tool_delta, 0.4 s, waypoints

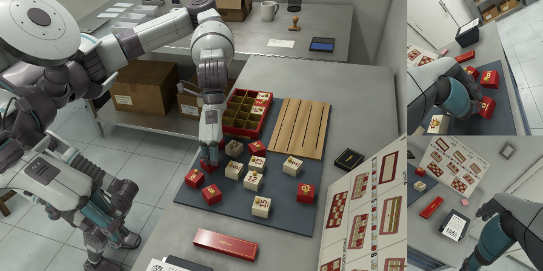R -259 481 345, -1 100 0, 93 1 -36, 119, tips 21 -14 152, 30 130 154, 6 130 155. L -43 704 720, 0 100 1, 1 -1 100, 0, tips 22 -48 153, 34 -67 154, 9 -69 154. Base. Camera 765, -6 65 76, 100 9 0

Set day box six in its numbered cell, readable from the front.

R500500500499500500500t500500500 L499501479500500500500t501492498i500502499m500505498 B500501500
